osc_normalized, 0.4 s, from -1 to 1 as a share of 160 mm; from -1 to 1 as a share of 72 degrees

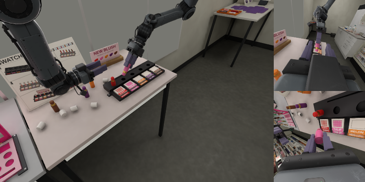R 217 180 162, -1 67 -74, 0 -74 -67, 26. L 219 345 234, 0 -100 0, -100 0 0, 46. Base. Camera -345 612 598, 56 -49 -67, -68 -73 -4

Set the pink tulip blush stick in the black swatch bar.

[0.000, 0.292, 0.299, 0.434, 0.003, -0.004, 1.00, 0.000, 0.000, 0.000, 0.000, 0.000, 0.000, 0.02, 0.000, 0.000, 0.000]
